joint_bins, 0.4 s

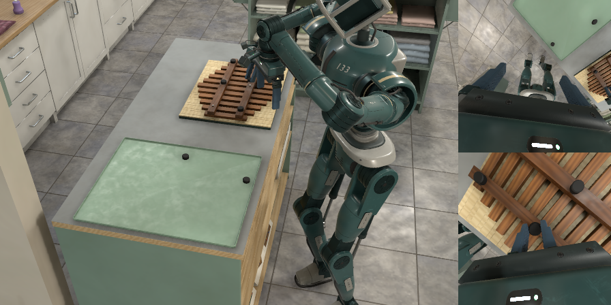R joints 88 129 -112 116 98 -48 -41, 215 -526 95, 39 15 -91, 34 -94 -1, 25. L joints 116 31 -76 94 -64 114 -108, 398 123 447, 0 0 -100, 0 -100 0, 110. Torso joints 484. Base. Camera 902 1343 1297, -23 -74 -63, -95 31 -1

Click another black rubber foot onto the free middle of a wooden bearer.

130 128 125 122 132 129 120 0 128 128 128 128 128 128 128 255 128 128 128 128
